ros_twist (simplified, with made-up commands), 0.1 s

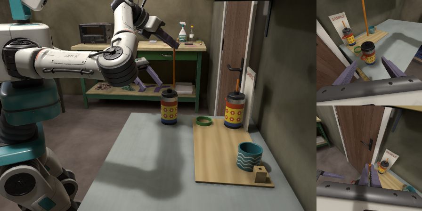R 582 -216 357, 83 5 -56, 7 -100 1, 7. L 550 -71 153, 23 -80 -56, -96 -27 0, 95. Camera 75 -1028 489, 43 82 -38, 88 -47 -1

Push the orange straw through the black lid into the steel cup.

right_twist: {linear: {x: -0.003, y: 0.072, z: -0.020}, angular: {x: 0.07, y: -0.03, z: 0.15}}
right_gripper: {position: 0.007}
left_twist: {linear: {x: 0.000, y: 0.000, z: 0.000}, angular: {x: 0.00, y: 0.00, z: 0.00}}
left_gripper: {position: 0.095}
